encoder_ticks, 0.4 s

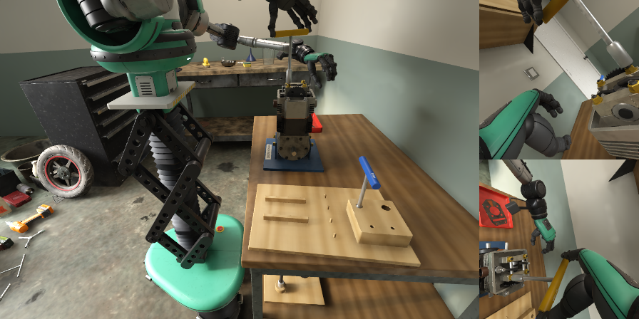R joints 102 10 -83 109 58 -99 50, 404 75 1215, 26 -39 -88, 82 57 -1, 96, tips 22 -12 121, 23 116 120, 4 118 125, -15 130 111, -34 116 93. L joints 52 57 -63 87 142 -35 -81, 550 154 1043, 30 -51 -81, -37 72 -59, 42, tips 15 -18 124, 21 -75 125, 4 -76 125, -9 -41 57, -21 -41 52. Torso joints 374. Base. Camera 316 -740 1242, -10 85 -51, 100 8 -6
3211,2167,1109,3289,2713,921,2617,96,22,-12,121,23,116,120,4,118,125,-15,130,111,-34,116,93,2637,2700,1335,3040,3666,1646,1121,42,15,-18,124,21,-75,125,4,-76,125,-9,-41,57,-21,-41,52,374,0,0,2048

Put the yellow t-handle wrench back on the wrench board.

3209,2166,1106,3289,2709,923,2618,96,21,-2,123,23,117,120,5,105,128,-15,130,111,-34,115,94,2637,2701,1335,3041,3666,1647,1121,42,15,-18,124,21,-75,125,3,-76,125,-9,-41,57,-21,-40,52,374,0,0,2048
